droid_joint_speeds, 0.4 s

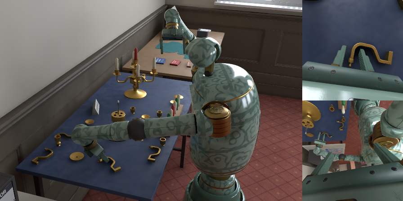R joints 83 93 -16 114 -77 141 86, 254 -332 440, -7 65 -76, -99 -10 1, 110. L joints 94 1 -118 28 -71 102 27, 578 57 16, -41 -34 -84, -64 77 0, 36. Torso joints 232. Base. Camera 351 1350 985, 1 -89 -45, -100 -2 3

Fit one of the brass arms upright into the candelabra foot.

[0.00, 0.00, 0.00, 0.00, 0.00, 0.00, 0.00, 0.00, 0.00, 0.01, 0.00, 0.01, 0.00, 0.00, 0.00, 0.94, 0.000, 0.000, 0.000, 0.000]
